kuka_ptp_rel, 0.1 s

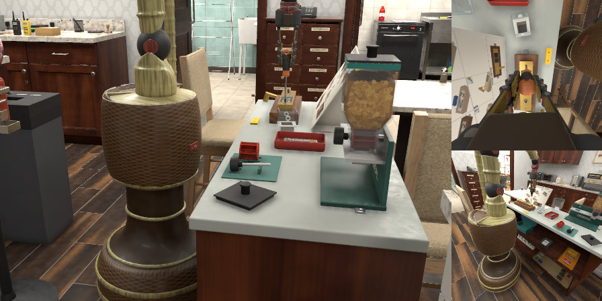R joints -25 -2 26 97 0 59 95, 484 211 1001, 0 0 -100, -94 -35 0, 31. Torso joints 117. Base. Camera 1109 -1416 1241, -45 83 -33, 88 48 0

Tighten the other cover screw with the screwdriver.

PTP_REL {A1 0.11, A2 0.20, A3 -0.05, A4 -0.18, A5 0.23, A6 0.13, A7 12.17}
GRIP(0.0)
